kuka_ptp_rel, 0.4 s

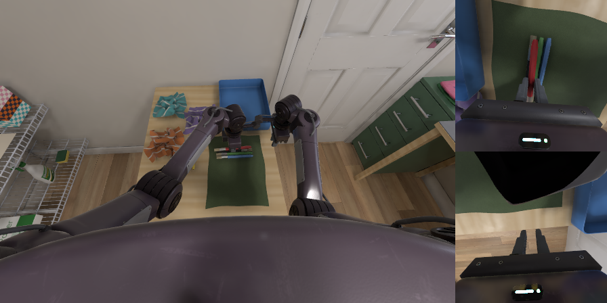R joints 18 -3 10 79 -44 -99 -56, 530 -219 841, 0 0 -100, 100 1 0, 19. L joints 34 -12 -26 50 -45 -82 -15, 525 -43 808, 0 0 -100, -100 -6 0, 13. Torso joints 807. Base. Camera 122 -4 1500, 49 -2 -87, -4 -100 0

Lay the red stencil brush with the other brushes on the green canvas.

L: PTP_REL {A1 2.29, A2 -0.31, A3 -3.22, A4 -5.62, A5 2.21, A6 4.35, A7 -2.76}
L: GRIP(9.1)
